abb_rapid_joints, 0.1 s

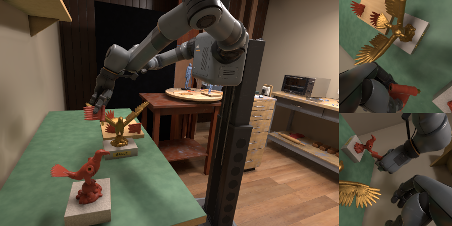R joints 51 49 -62 120 21 -51 11, 590 12 335, 65 -7 -76, 31 93 18, 35, tips 17 21 123, 26 72 124, 6 73 124, -13 40 67. L joints 93 66 -109 112 66 -52 -19, 608 227 256, 37 63 -68, -19 77 61, 2, tips 17 -37 123, 24 -57 124, 6 -53 125, -14 -43 56. Torso joints 801. Base. Camera 496 952 476, -22 -93 -29, -98 21 7
T_ROB_R: MoveAbsJ [50.7,48.9,-61.5,120.4,20.6,-50.9,10.5], vmax, fine, tool0;
T_ROB_R: g_MoveTo 34.8;
T_ROB_R: Set_thumb [16.7,21.3,123.0];
T_ROB_R: Set_index [25.8,72.3,124.5];
T_ROB_R: Set_middle [5.6,72.8,124.3];
T_ROB_R: Set_ring [-13.1,40.5,66.8];
T_ROB_L: MoveAbsJ [93.1,66.5,-108.5,112.1,65.9,-51.8,-18.9], vmax, fine, tool0;
T_ROB_L: g_MoveTo 1.7;
T_ROB_L: Set_thumb [16.7,-36.8,123.0];
T_ROB_L: Set_index [24.4,-56.6,124.2];
T_ROB_L: Set_middle [5.6,-53.4,124.9];
T_ROB_L: Set_ring [-13.6,-43.0,56.2];
Set_torso [800.6];
Set_base [0.0,0.0,0.0];

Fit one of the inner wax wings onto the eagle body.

T_ROB_R: MoveAbsJ [48.2,50.8,-65.9,124.4,15.0,-50.2,6.7], vmax, fine, tool0;
T_ROB_R: Set_thumb [16.8,21.1,123.0];
T_ROB_R: Set_index [26.3,72.3,124.5];
T_ROB_R: Set_middle [5.6,72.9,124.3];
T_ROB_R: Set_ring [-13.2,40.6,66.2];
T_ROB_L: MoveAbsJ [92.1,67.3,-111.5,108.5,68.0,-50.0,-30.6], vmax, fine, tool0;
T_ROB_L: g_MoveTo 0.0;
T_ROB_L: Set_thumb [19.5,-55.9,115.5];
T_ROB_L: Set_index [23.4,-46.7,120.3];
T_ROB_L: Set_middle [5.6,-44.2,120.5];
T_ROB_L: Set_ring [-13.5,-43.0,56.2];
